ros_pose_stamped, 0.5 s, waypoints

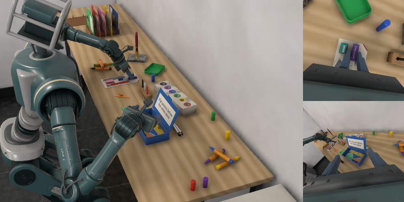R 345 -338 228, 60 72 -35, 70 -68 -21, 83. L 481 312 22, 47 2 -89, 4 -100 0, 20. Base. Camera -46 -1422 1020, 29 79 -54, 94 -35 0
right_pose: {position: {x: 0.3455, y: -0.3377, z: 0.2279}, orientation: {x: -0.779, y: -0.260, z: -0.485, w: 0.300}}
right_gripper: {position: 0.0832}
left_pose: {position: {x: 0.4813, y: 0.3118, z: 0.0218}, orientation: {x: -0.971, y: -0.018, z: -0.240, w: 0.005}}
left_gripper: {position: 0.0198}
base: {forward: 0.0000, left: 0.0000, turn_left: 0.000}

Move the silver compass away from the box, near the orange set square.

right_pose: {position: {x: 0.4326, y: -0.3135, z: 0.1489}, orientation: {x: -0.750, y: -0.438, z: -0.375, w: 0.324}}
right_gripper: {position: 0.0367}
left_pose: {position: {x: 0.4823, y: 0.3615, z: 0.0725}, orientation: {x: -0.972, y: -0.017, z: -0.236, w: 0.005}}
left_gripper: {position: 0.0137}
